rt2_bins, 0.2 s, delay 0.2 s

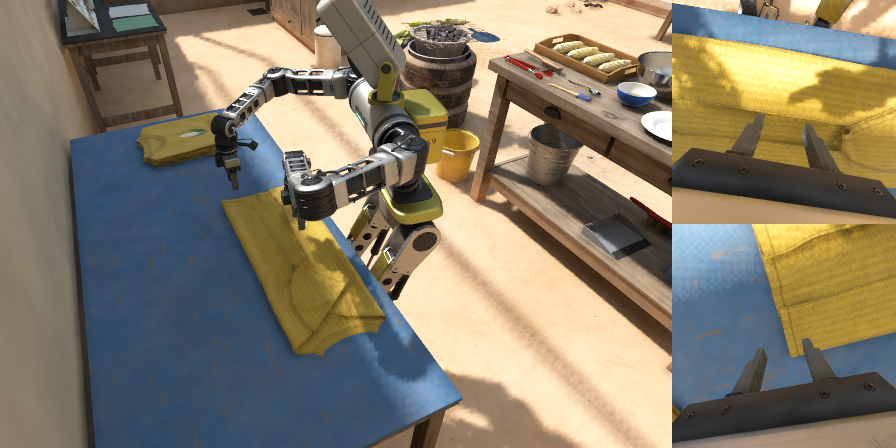R 500 -176 883, 0 0 -100, -17 99 0, 50. L 321 72 882, 0 0 -100, -11 99 0, 54. Base. Camera 467 1154 1795, -18 -74 -65, -97 24 0

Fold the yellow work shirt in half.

0 132 140 128 127 128 134 139 128 129 128 128 128 130 131 128 128 123
